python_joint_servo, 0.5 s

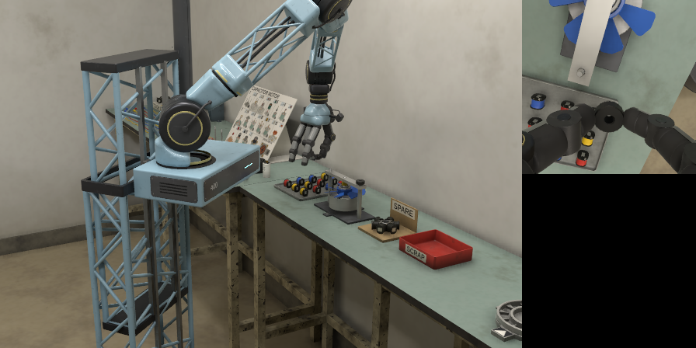R joints -32 47 58 111 -52 52 -130, 227 588 188, 1 0 -100, -40 -92 -1, 22, tips 0 -24 175, 30 96 176, 0 22 177, -30 94 177. Torso joints 561. Base. Camera 969 -1486 793, -40 87 -30, 91 42 -1
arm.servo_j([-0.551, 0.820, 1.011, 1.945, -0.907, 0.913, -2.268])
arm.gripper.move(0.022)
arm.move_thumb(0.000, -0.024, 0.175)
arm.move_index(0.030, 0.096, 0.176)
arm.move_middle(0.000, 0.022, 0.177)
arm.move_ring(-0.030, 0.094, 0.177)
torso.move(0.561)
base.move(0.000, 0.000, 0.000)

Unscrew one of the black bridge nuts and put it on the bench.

arm.servo_j([-0.695, 0.675, 0.848, 2.039, -0.738, 0.762, -1.470])
arm.gripper.move(0.008)
arm.move_thumb(0.000, -0.012, 0.171)
arm.move_middle(0.000, 0.006, 0.171)
